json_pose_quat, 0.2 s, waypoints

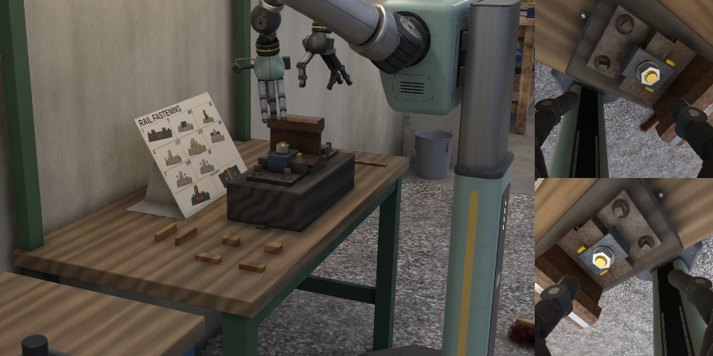R 412 -167 321, 1 18 -98, -56 -82 -16, 79, tips 0 -49 145, 23 102 129, 0 48 147, -23 102 130. L 404 166 314, 0 -19 -98, 46 -87 17, 80, tips 0 49 145, 23 -103 129, 0 -48 147, -23 -103 129. Base. Camera -433 2006 752, 40 -87 -30, -91 -42 0
{"right": {"position": [0.412, -0.167, 0.321], "rotation": [0.088, -0.953, 0.290, 0.022], "gripper": 0.079, "thumb": [0.000, -0.049, 0.145], "index": [0.023, 0.102, 0.129], "middle": [0.000, 0.048, 0.147], "ring": [-0.023, 0.102, 0.130]}, "left": {"position": [0.404, 0.166, 0.314], "rotation": [0.092, 0.967, 0.238, -0.021], "gripper": 0.080, "thumb": [0.000, 0.049, 0.145], "index": [0.023, -0.103, 0.129], "middle": [0.000, -0.048, 0.147], "ring": [-0.023, -0.103, 0.129]}, "base": [0.000, 0.000, 0.000]}

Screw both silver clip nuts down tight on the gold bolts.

{"done": true}
